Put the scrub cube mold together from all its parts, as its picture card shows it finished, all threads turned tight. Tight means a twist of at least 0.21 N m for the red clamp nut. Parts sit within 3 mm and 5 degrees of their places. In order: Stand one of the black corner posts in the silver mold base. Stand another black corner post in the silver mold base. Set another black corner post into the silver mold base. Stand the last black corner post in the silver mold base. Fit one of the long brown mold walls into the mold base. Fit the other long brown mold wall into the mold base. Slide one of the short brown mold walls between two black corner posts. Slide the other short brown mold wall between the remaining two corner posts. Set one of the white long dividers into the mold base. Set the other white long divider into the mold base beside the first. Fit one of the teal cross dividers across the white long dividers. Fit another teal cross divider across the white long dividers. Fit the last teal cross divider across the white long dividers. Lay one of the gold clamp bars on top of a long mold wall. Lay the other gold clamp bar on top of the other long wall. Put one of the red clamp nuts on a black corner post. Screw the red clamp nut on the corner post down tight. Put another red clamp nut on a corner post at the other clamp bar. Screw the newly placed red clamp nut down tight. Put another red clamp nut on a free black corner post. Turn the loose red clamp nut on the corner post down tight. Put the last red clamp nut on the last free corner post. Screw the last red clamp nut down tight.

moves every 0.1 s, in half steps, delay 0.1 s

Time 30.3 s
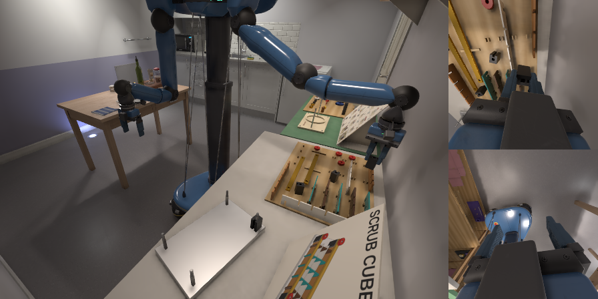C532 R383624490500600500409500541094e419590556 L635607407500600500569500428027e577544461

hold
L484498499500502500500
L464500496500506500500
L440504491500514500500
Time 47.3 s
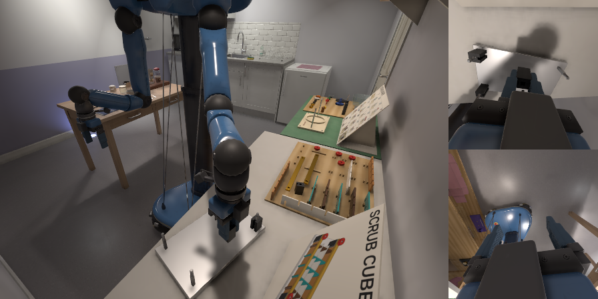C532 R349624459500600500410500543094e388591527 L501616336500600499428499431027e494562418

B532488498
B530489499
B528490499
B525491499
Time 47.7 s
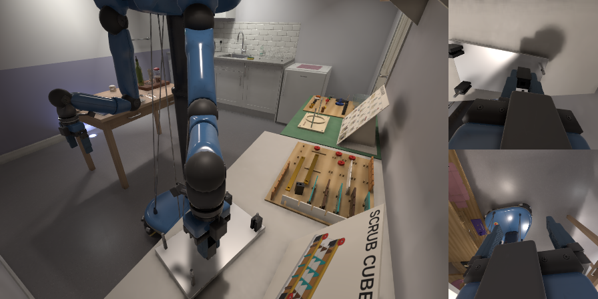C532 R338624449500600500410500543094e377591516 L489617325500600500428500431027e482562407

B521492499
B517493499
B513494499
B509496499
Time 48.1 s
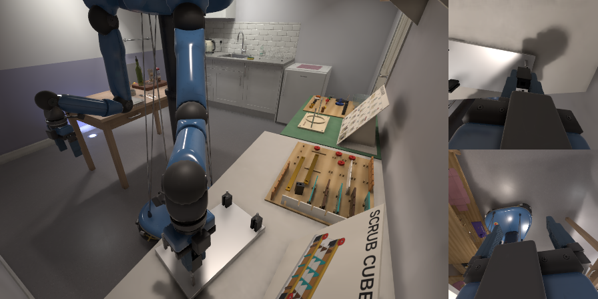C532 R331624442500600500410500543094e369591509 L481617319500600500427500431027e474562399

B505498500
hold
hold
hold
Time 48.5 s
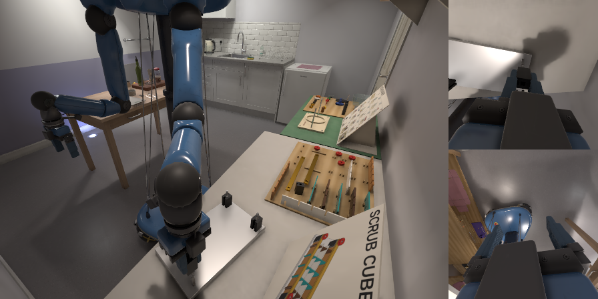C532 R329624441500600500410500543094e367591507 L480616317500600500427500431027e472562397

hold
hold
hold
L500502500
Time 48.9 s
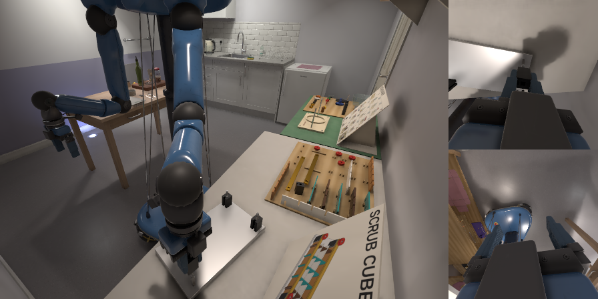C532 R330624441500600500410500543094e367591507 L480616318500600499427499431027e472562397

L500506500
L500508500501500498500
L500506500
L500504500
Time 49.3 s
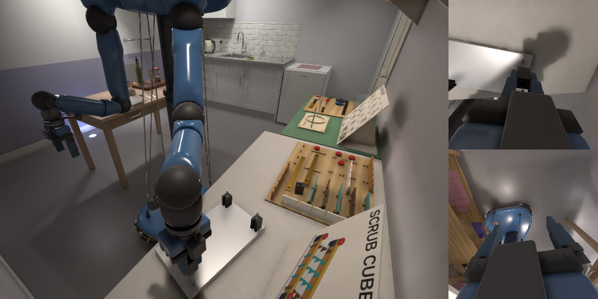C532 R330624441500600500410500543094e367591507 L480618318500600500427500431027e472562397

L500504500
L500504500
L500504500
L500506500
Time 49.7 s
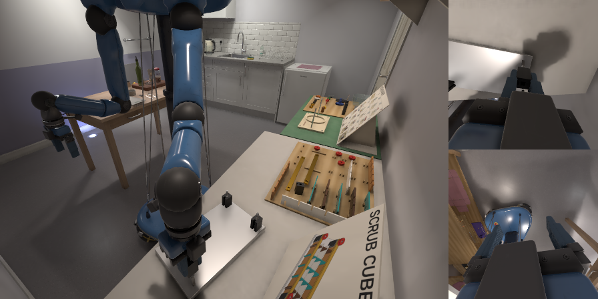C532 R330624441500600500410500543094e367591507 L480619317501600500427500431027e472562397

L500510500
L500512500
L500510500
L500510500
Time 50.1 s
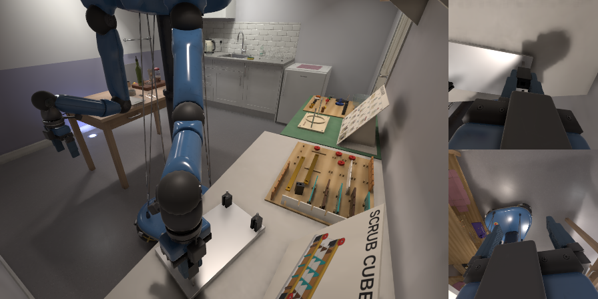C532 R330624441500600500410500543094e367591507 L480621317501600500427500431027e472562397

L500508500
L500508500
L500510500
L500510500
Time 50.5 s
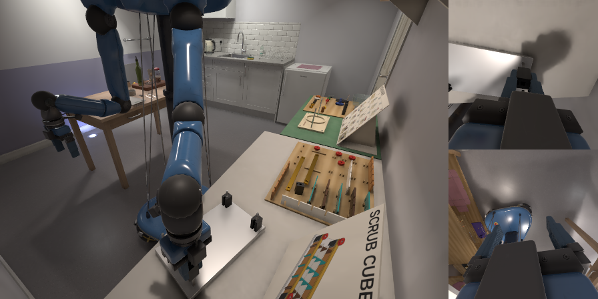C532 R330624441500600500410500543094e367591507 L480623317501600500427500431027e472562397

L500510500
L500510500
L500510500
L498510499
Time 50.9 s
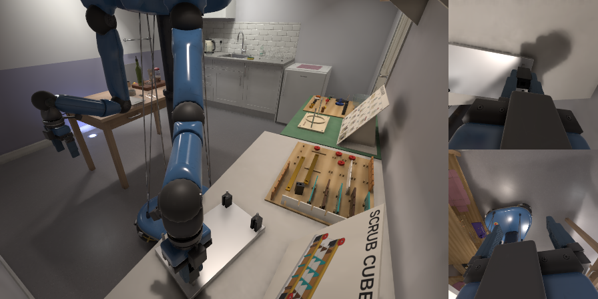C532 R330624441500600500410500543094e367591507 L480626317501600500427500431027e472562397

L498510499
L500510500
L500510500
L500510500
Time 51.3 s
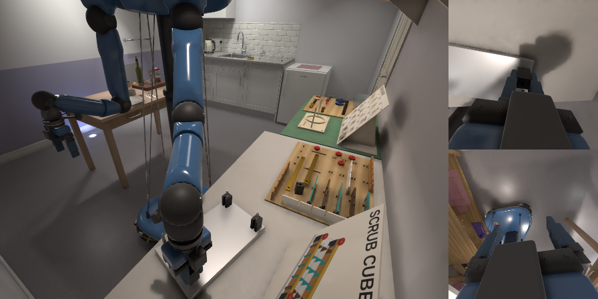C532 R330624441500600500410500543094e367591507 L480628317501600500427500431027e472561397

L500510500
L500510500
L498510499
L498510499
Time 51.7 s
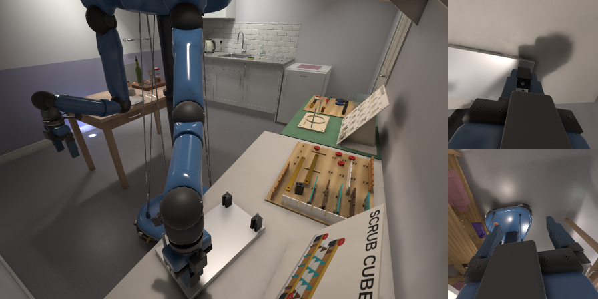C532 R330624441500600500410500543094e367591507 L480631317501600500427500431027e472561397

L500510500
L500510500
L500510500
L500510500
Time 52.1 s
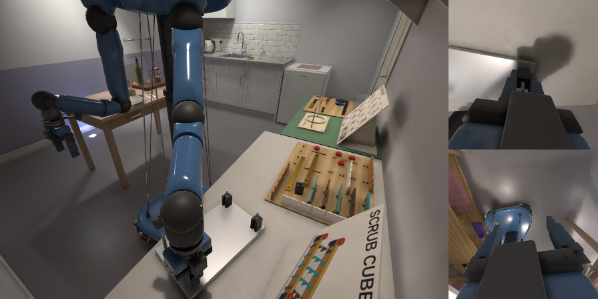C532 R330624441500600500410500543094e367591507 L480633317501600500427500431027e472561396

L498510499
L498508499
L500508500
L500506500
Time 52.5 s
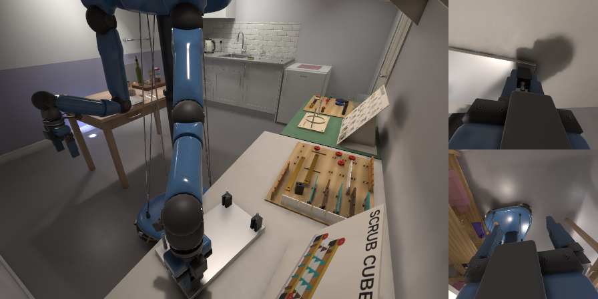C532 R330624441500600500410500543094e367591507 L480635317501600500427500431027e472560396

hold
hold
L500502500500500500510
L500502500500500500508
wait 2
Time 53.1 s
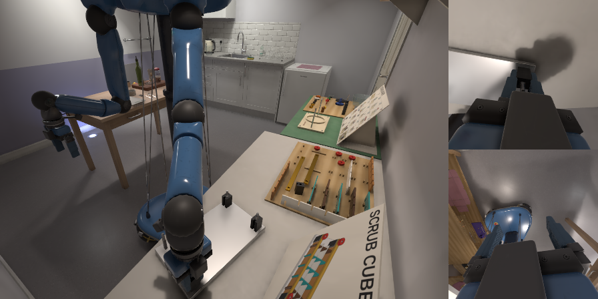C532 R330624441500600500410500543094e367591507 L480636317500600500427500431027e472560395

hold
hold
L500490500
L500476500
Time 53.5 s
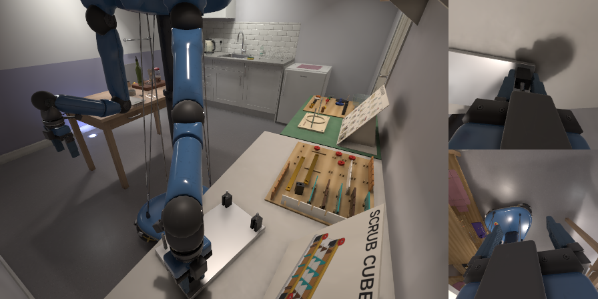C532 R330624441500600500410500543094e367591507 L480636317500600500427500431035e472560395

L500458500
L499442502
L501444502
L506462508
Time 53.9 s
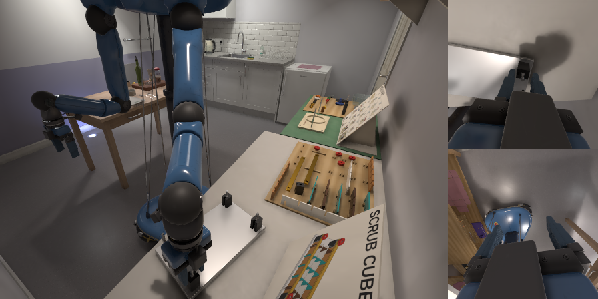C532 R330624441500600500410500543094e367591507 L480626317501600499427500431035e472562397

L518480518
L535494531500496500500
L553500548500492500500
L567500563500488500500
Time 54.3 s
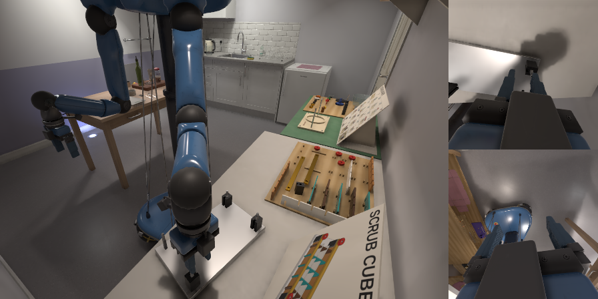C532 R329624441500600500410500543094e367591507 L485622322501600499429500430035e474565401

L576500569500486500500
L578500570502486501500
L576500569502486501497
L574500569500486500500
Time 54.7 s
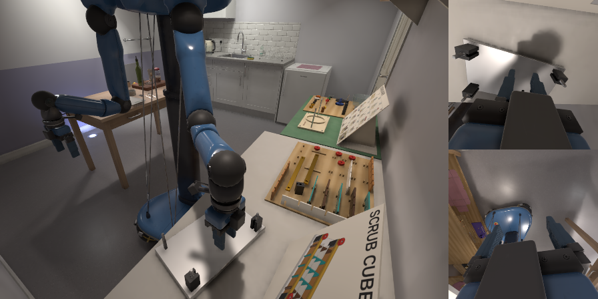C532 R330624441500600500410500543094e367591507 L502622338500600500436500423035e479574412

L573500571500486500500
L575500571501486498500
L575500571502486499500
L576500569502486501500
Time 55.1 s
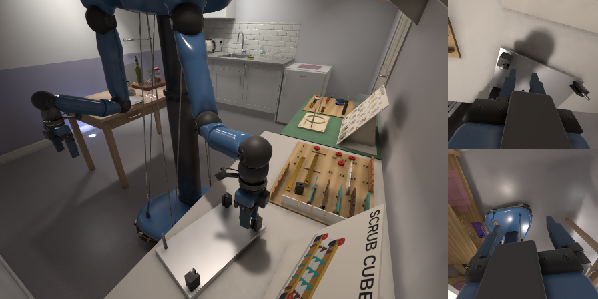C532 R330624441500600500410500543094e367591507 L519622353500600499445500416032e484579423

L578500570500486500500
L576500569500486500500
L576500569500484500500
L576500569502484499500
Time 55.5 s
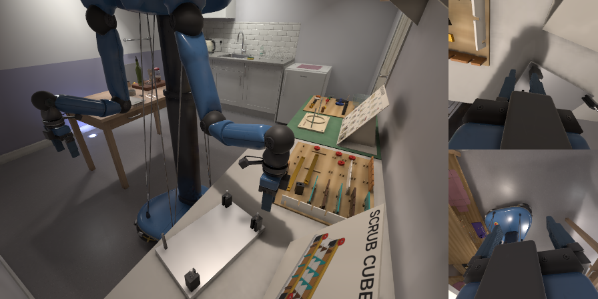C532 R330624441500600500410500543094e367591507 L536622368500600499455499411032e489581431

L575500571502486499500
L576498569500486500500
L576500569500486500500
L576502569501486498500
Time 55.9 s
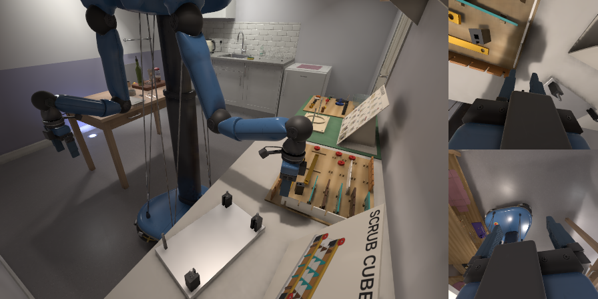C532 R330624441500600500410500543094e367591507 L553622384500600499465499406032e495582436

L572506568501486498500
L567512563500488500500
L556520551500492500500
L538528534501496498500
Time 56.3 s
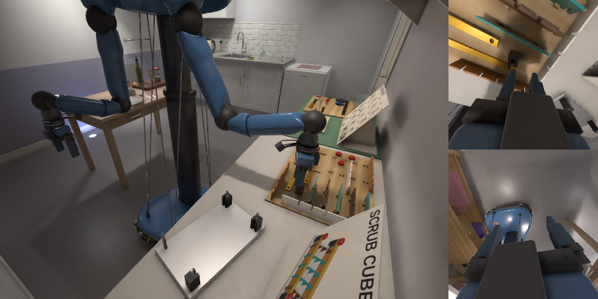C532 R330624441500600500410500543094e367591507 L569624398500600499474499403032e501580440

L522526519
L508518508
L501510502
hold
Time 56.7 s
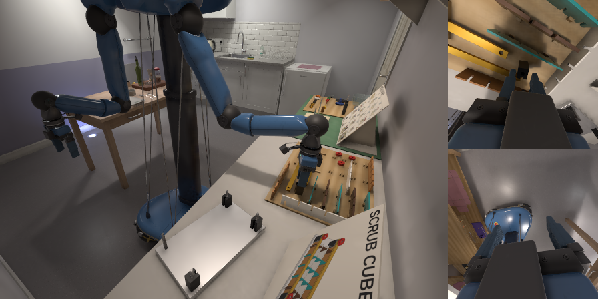C532 R330624441500600500410500543094e367591507 L573629402500600500475500403032e504580442

hold
hold
L500510500
L502520501502498501500
L500524500
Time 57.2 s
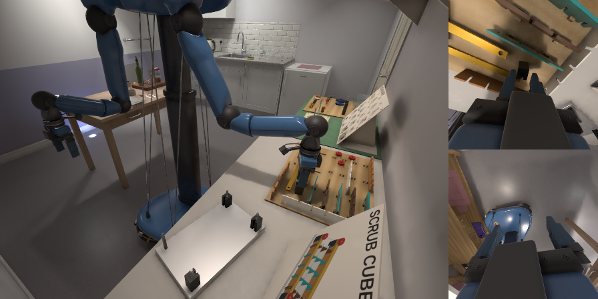C532 R330624441500600500410500543094e367591507 L573630402500600500475500403032e503580442

L500524500
L499524502
L499520502
L500512500
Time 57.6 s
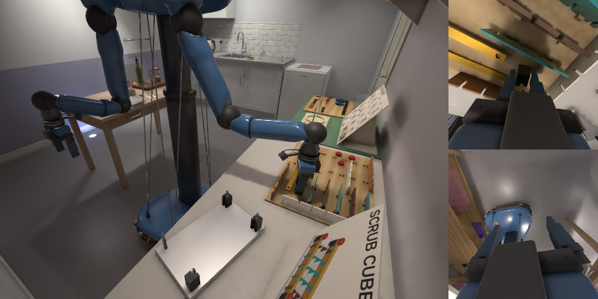C532 R330624441500600500410500543094e367591507 L573636402500600501476501403032e503580442

hold
L500502500
L500500500500500500468
hold
